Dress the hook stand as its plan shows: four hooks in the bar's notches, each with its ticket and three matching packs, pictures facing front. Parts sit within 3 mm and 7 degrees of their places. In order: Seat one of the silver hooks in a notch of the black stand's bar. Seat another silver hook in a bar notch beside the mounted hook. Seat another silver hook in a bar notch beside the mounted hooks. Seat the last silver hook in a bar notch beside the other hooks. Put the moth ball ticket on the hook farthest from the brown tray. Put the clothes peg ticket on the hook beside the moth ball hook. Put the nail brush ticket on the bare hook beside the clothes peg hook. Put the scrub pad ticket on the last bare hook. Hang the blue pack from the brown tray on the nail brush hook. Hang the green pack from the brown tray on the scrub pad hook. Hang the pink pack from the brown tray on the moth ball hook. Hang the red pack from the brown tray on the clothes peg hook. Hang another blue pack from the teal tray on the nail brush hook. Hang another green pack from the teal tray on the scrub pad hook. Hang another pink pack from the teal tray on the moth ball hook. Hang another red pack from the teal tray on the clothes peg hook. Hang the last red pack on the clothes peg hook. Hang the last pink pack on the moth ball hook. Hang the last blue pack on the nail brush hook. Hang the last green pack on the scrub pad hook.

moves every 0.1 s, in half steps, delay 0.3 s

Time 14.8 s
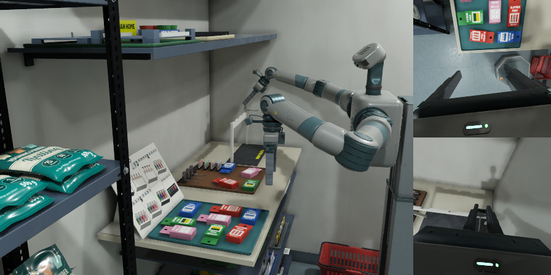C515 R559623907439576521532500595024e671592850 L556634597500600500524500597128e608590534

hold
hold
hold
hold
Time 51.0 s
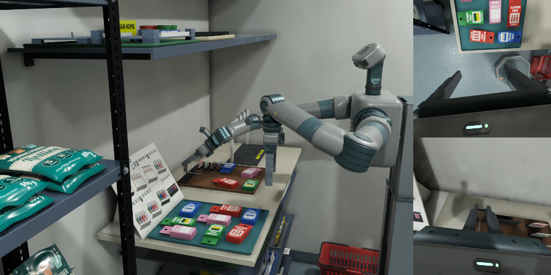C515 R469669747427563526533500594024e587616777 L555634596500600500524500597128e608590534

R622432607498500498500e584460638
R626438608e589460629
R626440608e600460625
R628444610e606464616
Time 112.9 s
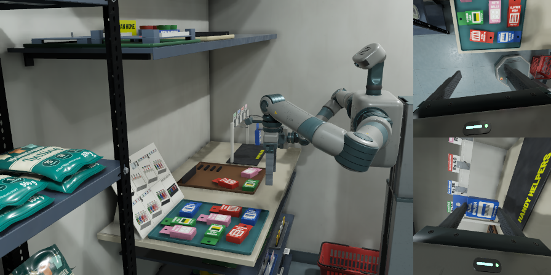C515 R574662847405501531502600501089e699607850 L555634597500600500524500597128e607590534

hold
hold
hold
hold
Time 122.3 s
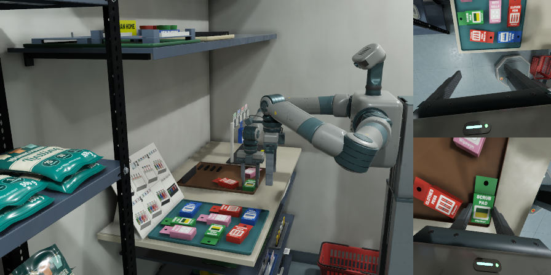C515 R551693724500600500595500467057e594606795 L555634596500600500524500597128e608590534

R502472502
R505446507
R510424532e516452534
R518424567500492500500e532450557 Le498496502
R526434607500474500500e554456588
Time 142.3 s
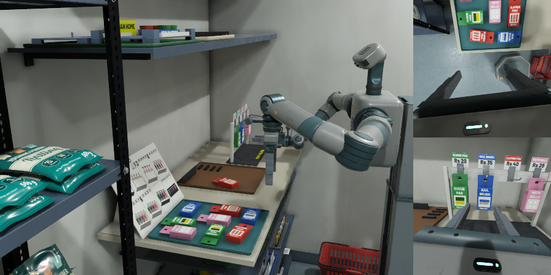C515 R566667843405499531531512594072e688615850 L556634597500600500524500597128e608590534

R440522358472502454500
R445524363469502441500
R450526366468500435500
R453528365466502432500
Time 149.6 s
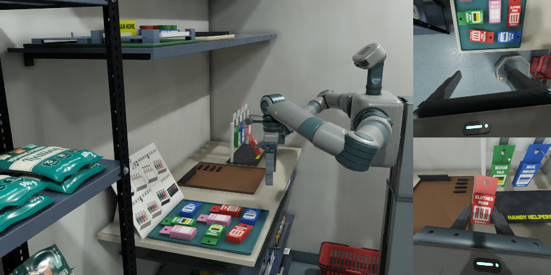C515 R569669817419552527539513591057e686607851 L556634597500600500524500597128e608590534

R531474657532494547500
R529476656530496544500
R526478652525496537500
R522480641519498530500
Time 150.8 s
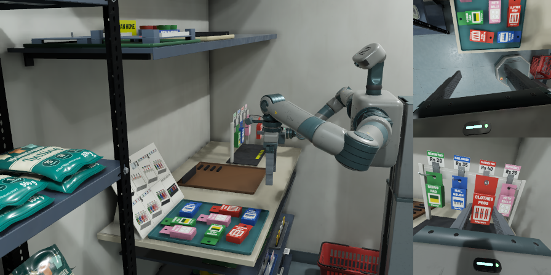C515 R579662874405500531531500595057e706604850 L556634597500600500524500597128e608590534

hold
hold
R501496496
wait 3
R485500503502500502500
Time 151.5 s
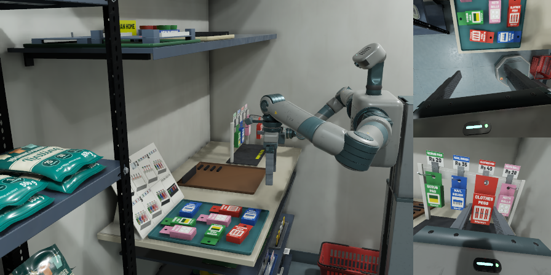C515 R579662874405500531531500595057e706604850 L556634597500600500524500597128e608590534

R468502508501500504500
R455502512
R453502513
R452500515
R450502515
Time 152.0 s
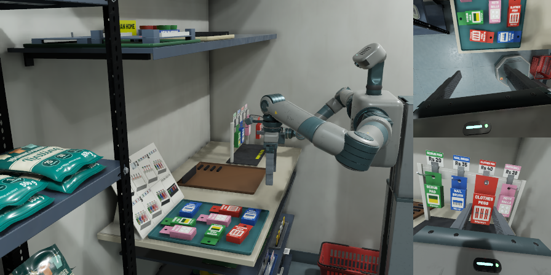C515 R576662875405499531531500595057e702606850 L556634597500600500524500597128e608590534

R446502518
R441500519
R441500519
R446500516
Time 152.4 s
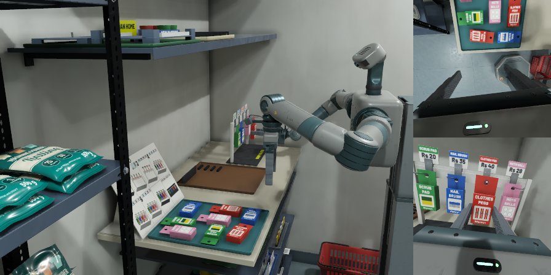C515 R568663878405499531531500595057e696610850 L556634597500600500524500597128e608590534

R463502511
R480502506502502500500
hold
hold
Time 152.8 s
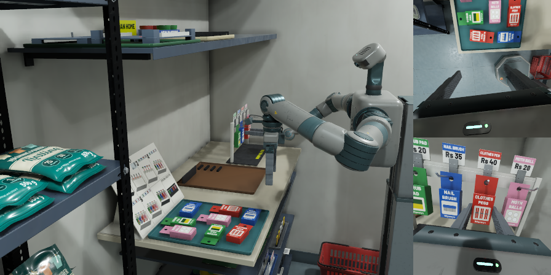C515 R559663880405498531531500595057e691612850 L555634597500600500524500597128e608590534

hold
R502498498500500500515
hold
hold
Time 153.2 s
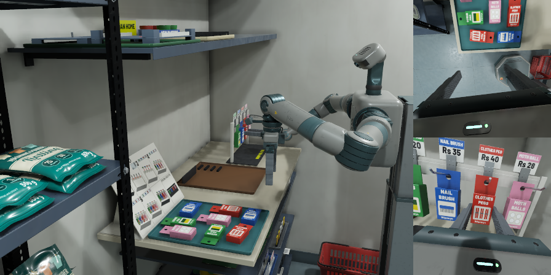C515 R556664881405498532532500595057e688614850 L556634597500600500524500597128e608590534

hold
hold
hold
R526496491
R550496483
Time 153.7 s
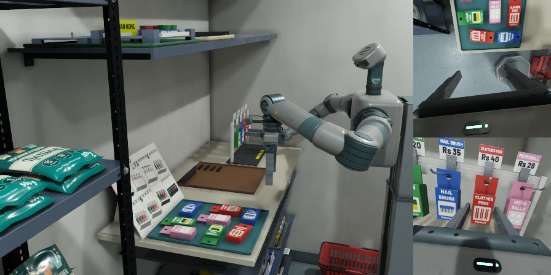C515 R556664881405498532532500595072e688614850 L556634597500600500524500597128e608590534

R576496476
R585498469
R588498466
R582500457500498500497
R561500428498498500500
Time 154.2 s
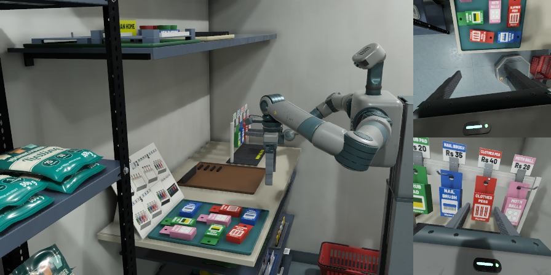C515 R562664879405499532532500595072e693612850 L555634597500600500524500597128e608590534

R536504395495496495500
R512508364486494487500
R497514345476490475500
R488516339464488467500
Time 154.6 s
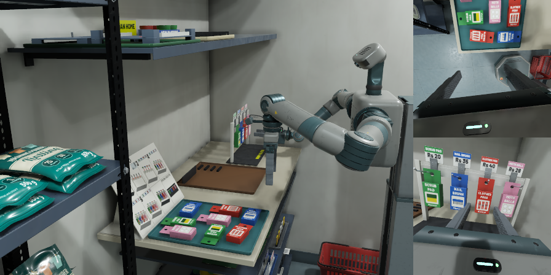C515 R576664871405499532532500595069e703607850 L556634597500600500524500597128e608590534

R484518338455486461500
R483518342451488458500
R482518348449490458500
R483516352449492460500
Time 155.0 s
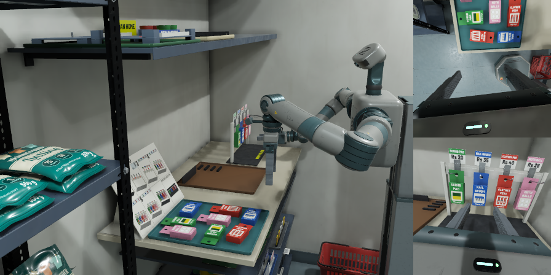C515 R576666847405516527529509595069e705605850 L556634597500600500524500597128e608590534

R485516355447496457500e440508507
R487516355449498458500
R487518347446502451500
R489520335445504445500
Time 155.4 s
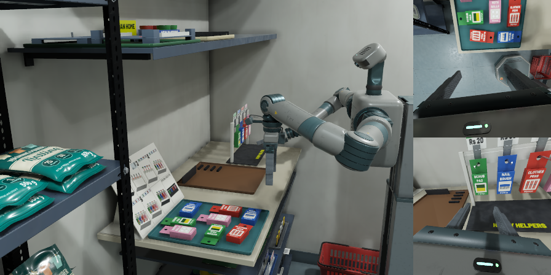C515 R573669826410540516528527592069e702605850 L556634597500600500524500597128e608590534

R488520329444508440500
R489520325447510437500e328508481
R489516323449514435500e315500469
R489514325454516432500
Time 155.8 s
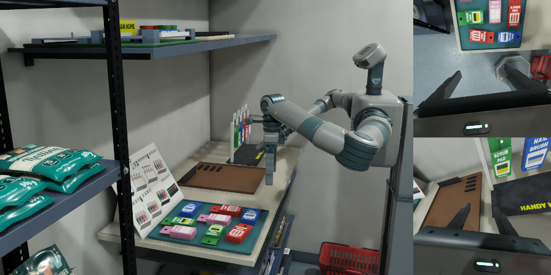C515 R569672799425566500540546579069e682608851 L556634597500600500524500597128e608590534

R491512325458518431500
R490510327463520430500
R490508327466524434500
R486506328470528441500e336508401
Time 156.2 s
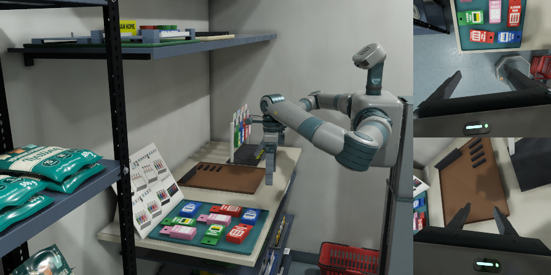C515 R567675775448584485560548564069e660608847 L555634597500600500524500597128e608590534

R484504330478532453500
R477504333484538466500
R474504336490542476500
R472506338491544482500
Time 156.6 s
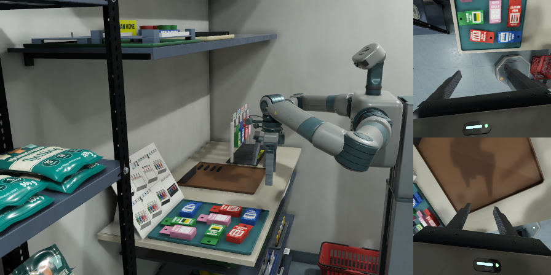C515 R564677743482594470585531544069e624609830 L555634596500600500524500597128e608590534

R470506337493546484500
R470506337493546484500e403516367
R468504337494546487500e411516361
R470504337494546487500e421514359
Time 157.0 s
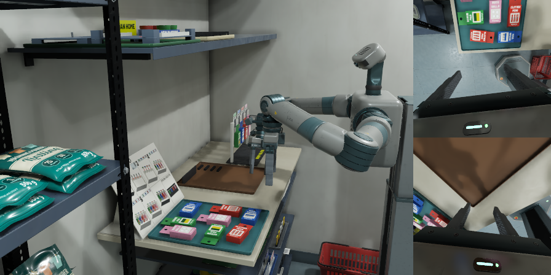C515 R560678717489594468596519521069e605613811 L555634596500600500524500597128e608590534

R470504339494546487500e430518352
R470504339492544486500e440520346
R468504339494542489500e450518346
R468504339494536489500e459514341
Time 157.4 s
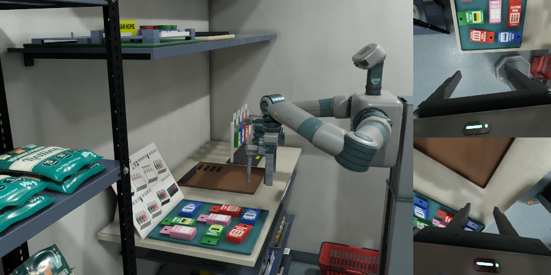C515 R554680690489594468599510496069e592615788 L555634596500600500524500597128e608590534

R471504344495528493500
R471504352497520495500
R477504375498512498500
R482502403
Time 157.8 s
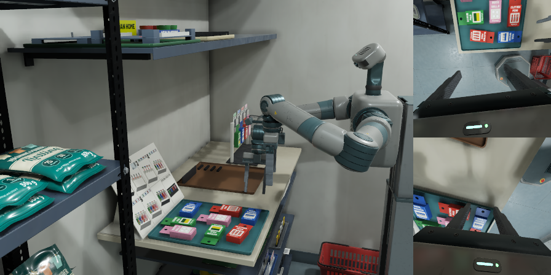C515 R549681664489594468596502473069e584617763 L555634596500600500524500597128e608590534

R489500441
R493498470
hold
hold
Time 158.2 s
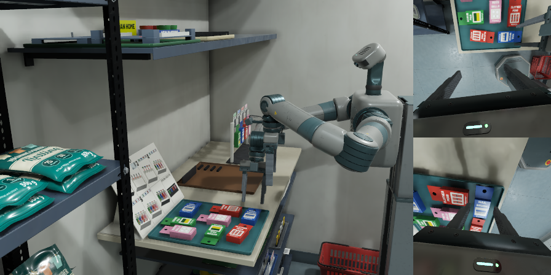C515 R545681644489594469594499466069e582618744 L555634596500600500524500597128e608590534

R502498502
hold
hold
hold
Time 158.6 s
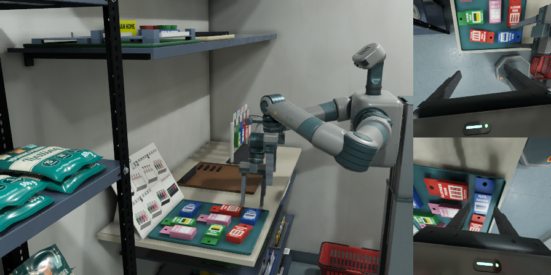C515 R544681641489594468594500466069e582618743 L555634596500600500524500597128e608590534

R503498505
R503498507
hold
hold
hold
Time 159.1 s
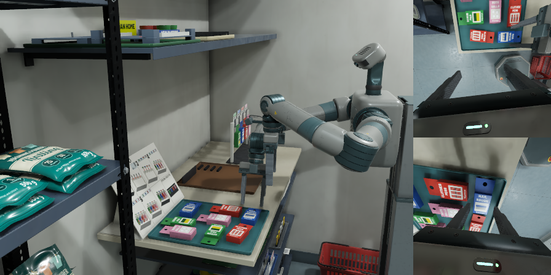C515 R544682642489594468594500466069e582618743 L555634596500600500524500597128e608590534

R500518492
R497538485
R494552478500502500500
R494554480
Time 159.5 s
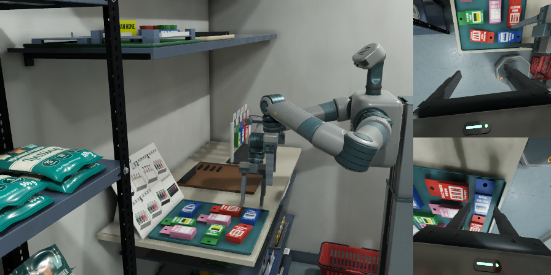C515 R544682642489594468594500466069e582618743 L555634596500600500524500597128e608590534

R495546483
R498538487e506520479
R499526494e505512487
Re502504490
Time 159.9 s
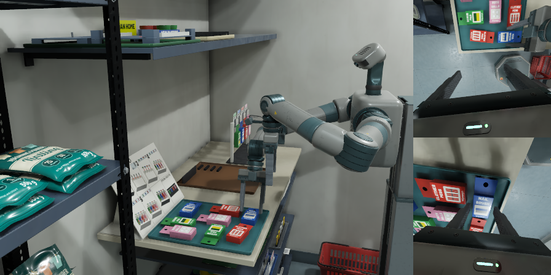C515 R543691638489594468594500466069e584623738 L555634596500600500524500597128e608590534

hold
R502498500498500502497
hold
R502498500500500500497
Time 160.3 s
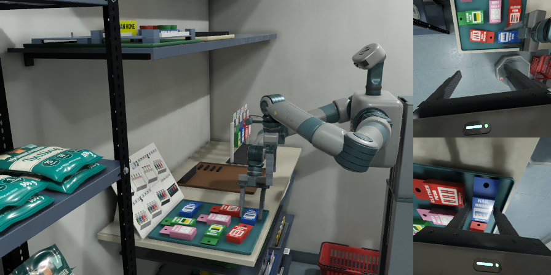C515 R542694637488594468594500466069e584625737 L555634596500600500524500597128e608590534

R502498500500500500500
R502498500500500500497
hold
R504496503500500500497
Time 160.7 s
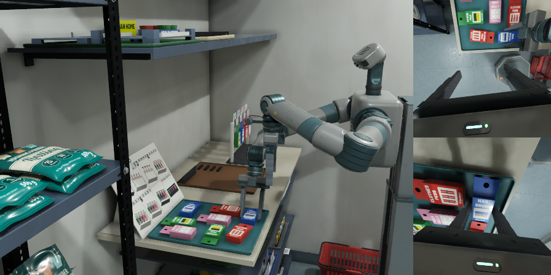C515 R542694637488594468594500466063e584625738 L555634596500600500524500597128e608590534

hold
R504496503500500500497
hold
hold
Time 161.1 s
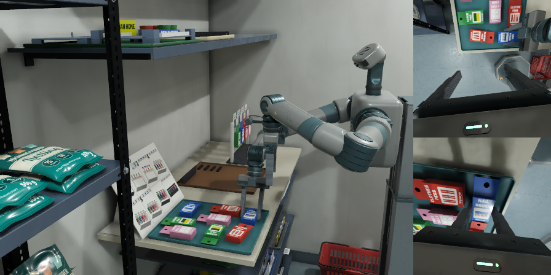C515 R542694637488594468594500466058e584625737 L555634596500600500524500597128e608590534

hold
R502472500
R503448507
R508432532
R514434566500498500500
R520446608502494502500e496472607
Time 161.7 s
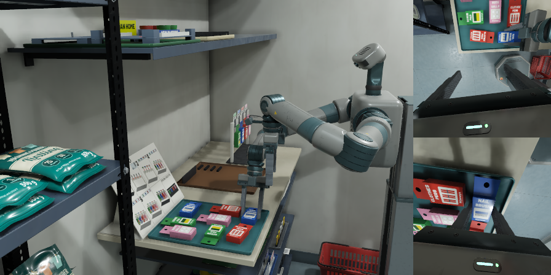C515 R542691637488594468594500466057e584623738 L555634596500600500524500597128e608590534

R525454635501488504500e503476633
R530466654503478507500e514478651
R532472661502470509500e523480655
R532478663504462511500
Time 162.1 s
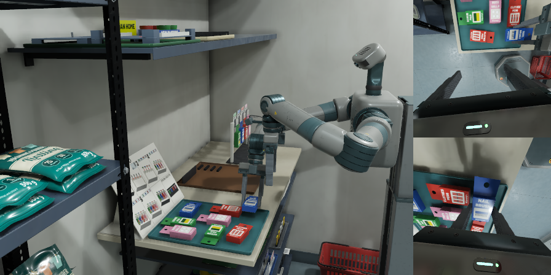C515 R544683648488594468594501467057e583619747 L555634596500600500524500597128e608590534

R532480665506458513500
R532482665508454514500
R532482665508452514500
R534484665507452516500
